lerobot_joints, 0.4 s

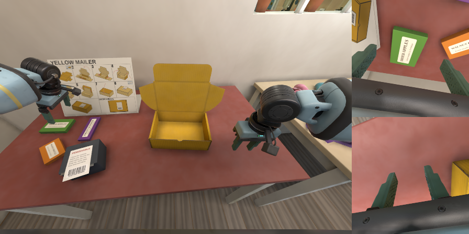R joints 132 56 -107 123 92 -80 66, 432 -247 100, 0 1 -100, 0 100 1, 46. L joints 117 51 -88 61 -112 94 -79, 606 544 112, -2 35 -94, -100 -5 1, 109. Torso joints 369. Base. Head 0 46. Camera 208 0 491, 69 0 -72, 0 -100 0
{"right_j1.pos": 132.2, "right_j2.pos": 56.0, "right_j3.pos": -106.8, "right_j4.pos": 122.8, "right_j5.pos": 92.2, "right_j6.pos": -80.4, "right_j7.pos": 65.7, "right_grip.pos": 42, "left_j1.pos": 117.2, "left_j2.pos": 51.1, "left_j3.pos": -87.5, "left_j4.pos": 60.6, "left_j5.pos": -111.7, "left_j6.pos": 94.1, "left_j7.pos": -78.6, "left_grip.pos": 99, "t1.pos": 368.7, "forward.pos": 0.0, "left.pos": 0.0, "turn_left.pos": 0.0, "pan.pos": 0.1, "tilt.pos": 46.0}

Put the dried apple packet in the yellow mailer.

{"right_j1.pos": 132.2, "right_j2.pos": 56.1, "right_j3.pos": -106.8, "right_j4.pos": 122.7, "right_j5.pos": 92.2, "right_j6.pos": -80.4, "right_j7.pos": 65.6, "right_grip.pos": 42, "left_j1.pos": 111.6, "left_j2.pos": 49.5, "left_j3.pos": -87.8, "left_j4.pos": 47.7, "left_j5.pos": -111.9, "left_j6.pos": 84.3, "left_j7.pos": -87.4, "left_grip.pos": 99, "t1.pos": 368.6, "forward.pos": 0.0, "left.pos": -0.1, "turn_left.pos": 0.0, "pan.pos": 0.0, "tilt.pos": 46.0}
